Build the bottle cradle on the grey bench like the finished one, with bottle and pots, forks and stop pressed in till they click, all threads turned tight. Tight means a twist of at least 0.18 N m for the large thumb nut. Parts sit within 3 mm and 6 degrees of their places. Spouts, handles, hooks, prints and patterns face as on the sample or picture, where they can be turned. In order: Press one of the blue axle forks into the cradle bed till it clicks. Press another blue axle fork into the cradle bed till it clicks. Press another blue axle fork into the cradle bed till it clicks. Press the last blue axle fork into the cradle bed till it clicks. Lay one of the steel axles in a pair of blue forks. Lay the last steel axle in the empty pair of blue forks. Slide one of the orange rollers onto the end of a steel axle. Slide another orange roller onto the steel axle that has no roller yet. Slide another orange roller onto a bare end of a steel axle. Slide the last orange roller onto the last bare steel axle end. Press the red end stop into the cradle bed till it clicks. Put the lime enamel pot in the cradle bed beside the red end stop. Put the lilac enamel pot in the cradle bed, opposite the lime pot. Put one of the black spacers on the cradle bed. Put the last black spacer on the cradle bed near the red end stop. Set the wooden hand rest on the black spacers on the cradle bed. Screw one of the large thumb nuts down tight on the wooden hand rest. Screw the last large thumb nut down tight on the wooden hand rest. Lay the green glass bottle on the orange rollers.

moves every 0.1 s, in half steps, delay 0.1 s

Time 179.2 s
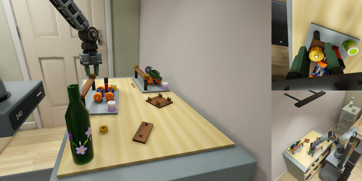C522 R442557436501600501569499572032e401449390

R500500500500386500500
R500500500500388500500
R500500500500388500500
R500500500500388500500
R500500500500392500487
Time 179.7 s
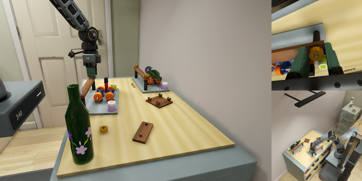C522 R442558436501600501475500597032e402449390

R500500500500424500500
R500500500500458500500
R500500500500482500500
hold
hold
